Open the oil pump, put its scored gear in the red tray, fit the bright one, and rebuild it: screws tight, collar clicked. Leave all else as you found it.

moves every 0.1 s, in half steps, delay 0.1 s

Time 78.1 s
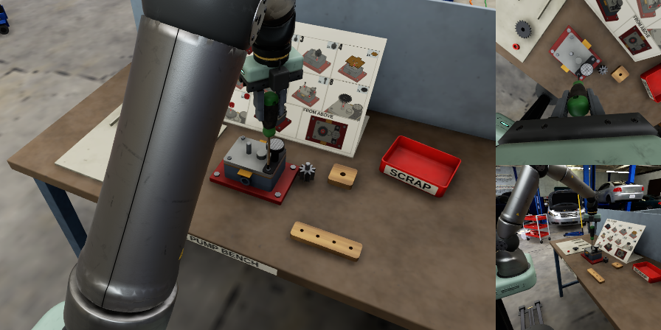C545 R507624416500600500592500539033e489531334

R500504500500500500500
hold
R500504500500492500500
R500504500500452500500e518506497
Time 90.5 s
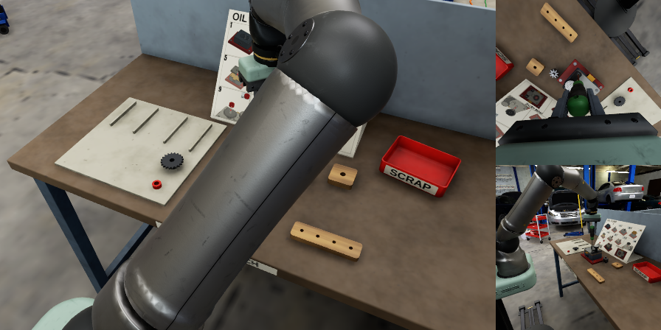C545 R507624415501600500412500453033e516544328

R503504501501386502500e544540498
R503504501500386500500
R503504501500386500500e539544500
R503504501500384500500
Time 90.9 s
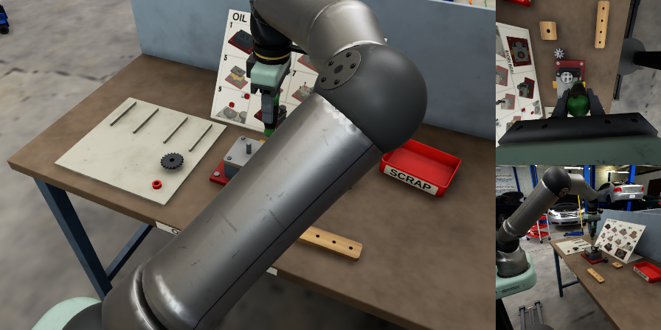C545 R507624416500600500478500403033e524552328

R503502501501392502500
R502496499501434502500
R500488500500484500500
R500488500500542500500e490486497
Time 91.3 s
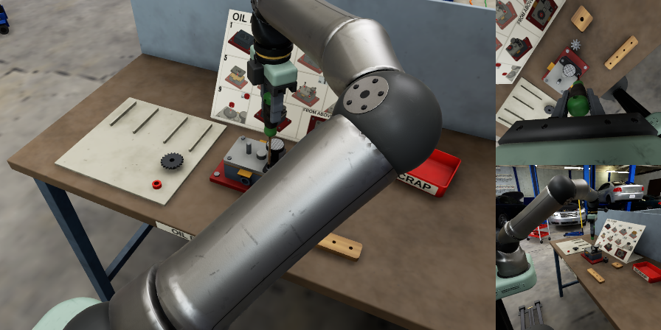C545 R508623416500600500537500407033e529559328

R500494500500588500500e481472497
R501500497500608500500
R499500498500612500500
R499500498500612500500e467464498
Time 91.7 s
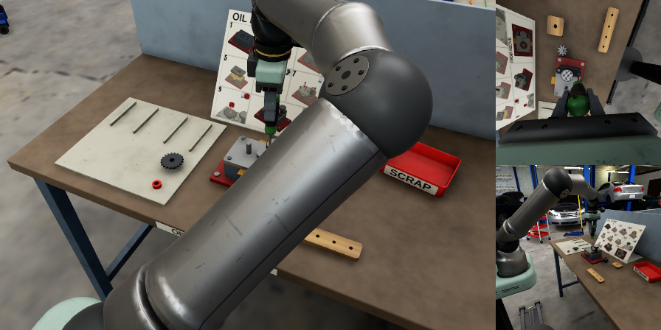C545 R508622415500600500473500404032e525553327

R499498498500612500500
R497498499500612500500e464468501
R498498501500612500500
R500500500500612500500
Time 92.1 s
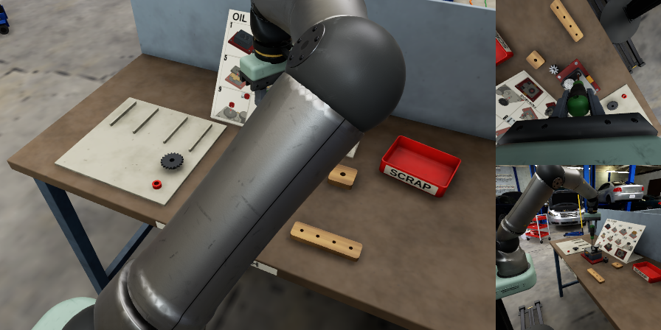C545 R507622415500600500409500458032e517545327

R500500500500612500500e463472504
R498500501500612500500
R498500501500612500500
R498498501500612500500e464480506
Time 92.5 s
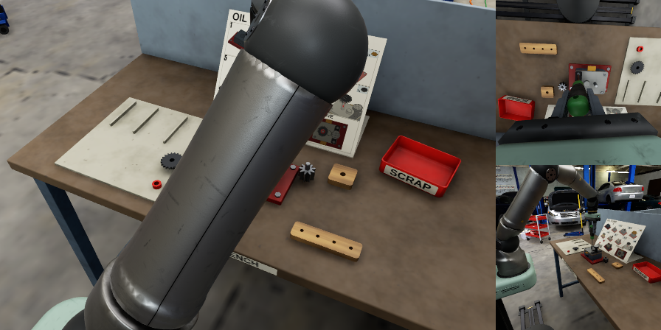C545 R507622415500600500409500541032e509539328

R498498501500612500500
R501500502500612500500
R498500501500612500500e469486508
R500500500500612500500
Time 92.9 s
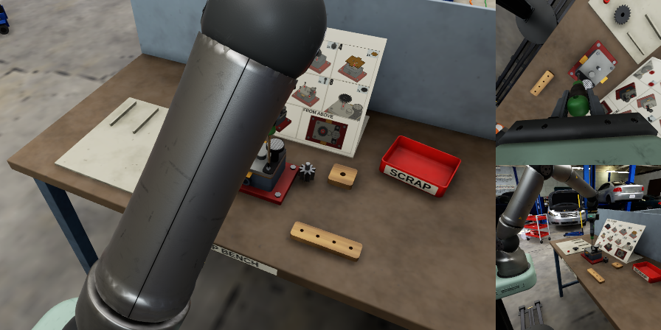C545 R507622416500600500471500596032e500534330

R501500502500612500500
R499498503502612499500e472492507
R500500500500612500500
R502500499500610500500
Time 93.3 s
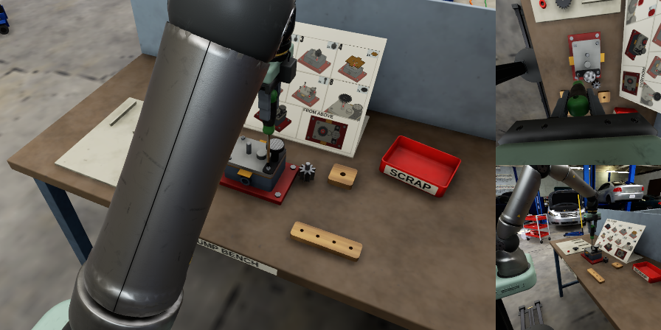C545 R507622416500600500553500585032e494532332

R501500502500604500500
R500506500500564500500
R502512499500522500500
R500510500
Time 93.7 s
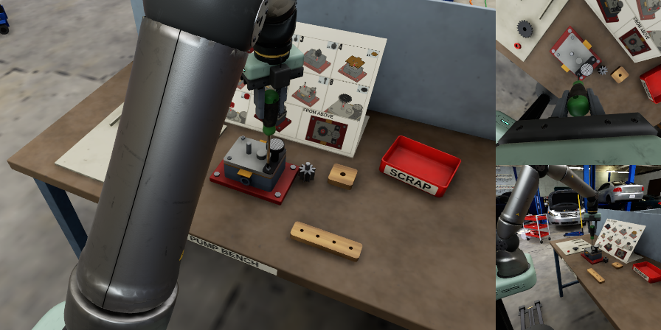C545 R507623416500600500592500539033e489531334

hold
R500504500
hold
R500504500500492500500
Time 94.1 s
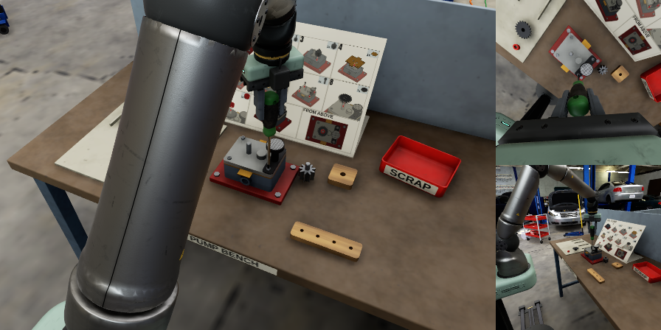C545 R507624416500600500592500539033e489531334

R500504500499452498500e518504497
R500504500500408500500
R502504499500390500500
R499504498500386500500
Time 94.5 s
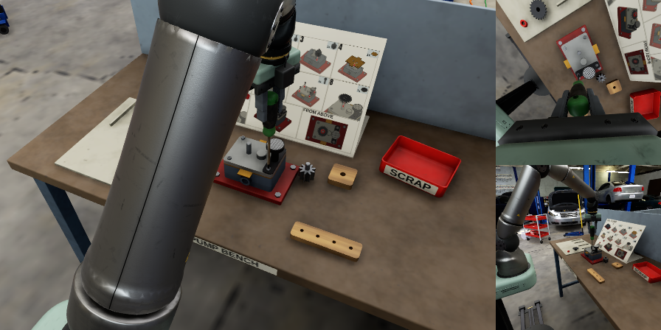C545 R507623416500600500566500575033e492532333

R499504498500386500500e533512491
R501504497500386500500
R502504499500386500500
R502504499500384500500e538518494
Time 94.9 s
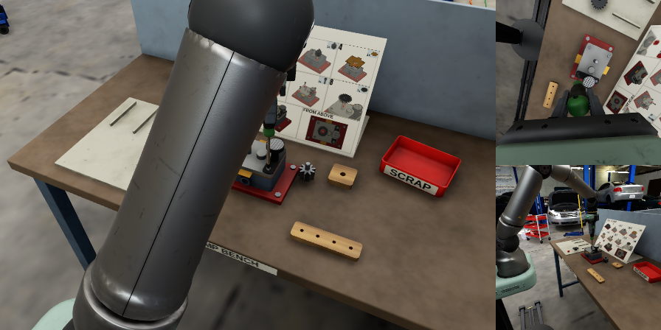C545 R507623415500600500487500599033e498533331

R502504499500384500500
R502504499500386500500e542520492
R502504499500386500500
R504504499500386500500
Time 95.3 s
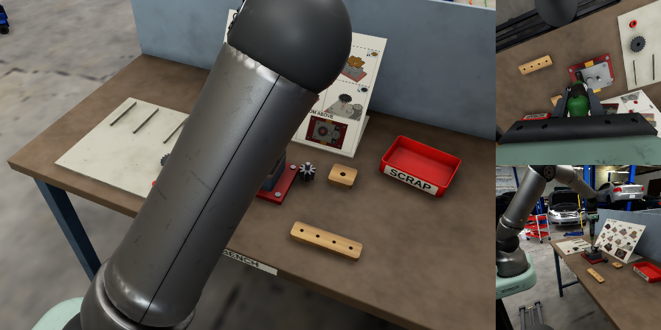C545 R507623415500600500416500555033e505537329

R504504499500384500500e543530494
R503504501500384500500
R503504501500386500500
R503504501500386500500e544536498
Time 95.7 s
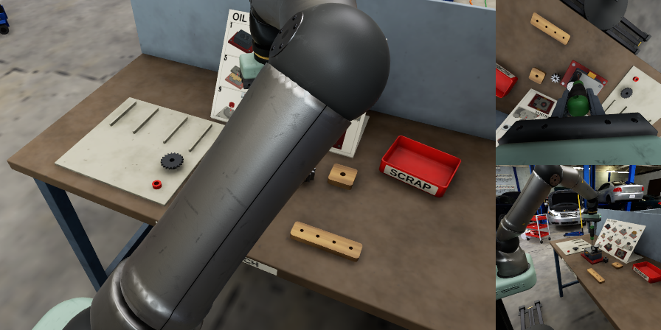C545 R507623415500600500404500472033e514543328

R503504501500386500500
R504504500501386502500
R503504501501386502500e540542499
R501504502500386500500
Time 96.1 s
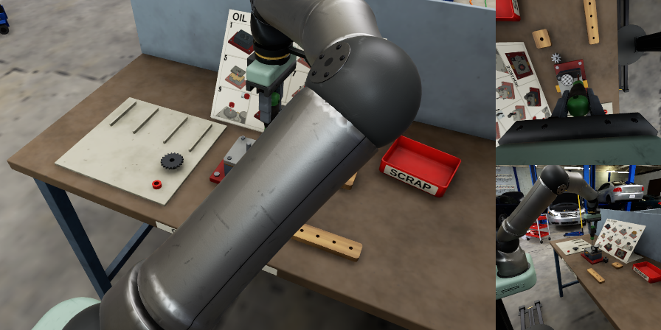C545 R508623415500600500468500405033e524552327

R501504502500384500500e536546503
R501502502500392500500
R503496501501434502500
R502488499501484502500
